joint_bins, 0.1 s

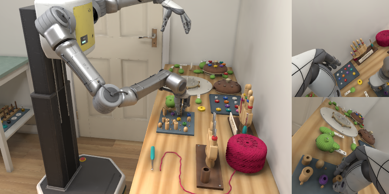R joints 39 22 -50 90 55 -61 -20, 612 10 31, 0 0 -100, 28 96 0, 13, tips 16 34 135, 26 63 136, 7 64 136, -11 43 71. L joints 85 54 -61 135 67 -99 95, 556 86 440, 0 0 -100, -100 0 0, 104, tips 9 10 133, 25 -112 135, 6 -113 135, -11 -113 131. Torso joints 816. Base. Camera 720 -1289 731, -20 88 -43, 98 22 0

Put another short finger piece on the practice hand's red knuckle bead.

128 128 128 128 128 128 128 0 128 132 127 127 127 128 128 126 127 128 128 127 128 128 128 128 128 128 128 255 128 128 128 128 128 128 128 128 128 128 128 128 128 128 128 128
